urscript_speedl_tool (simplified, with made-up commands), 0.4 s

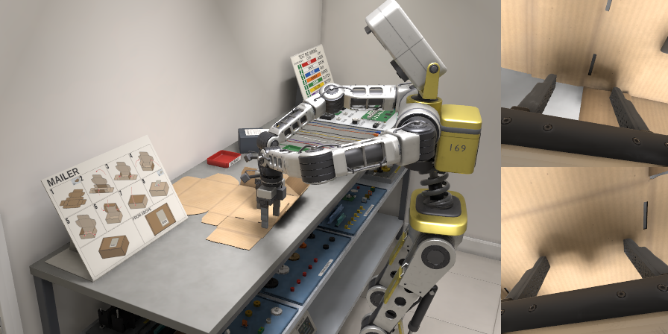R 59 835 1725, -1 100 0, 43 0 90, 110. L 65 819 1551, -1 100 0, 43 0 90, 80. Base. Camera 1699, 0 38 92, 100 0 0

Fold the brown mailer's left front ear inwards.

right: speedl(in_tool([0.000, 0.000, 0.000, 0.00, 0.00, 0.00]), a=5)
right: rq_move(0)
left: speedl(in_tool([0.195, -0.033, -0.081, -0.01, 0.01, 0.00]), a=5)
left: rq_move(70)
set_base([0.000, 0.000, 0.000])
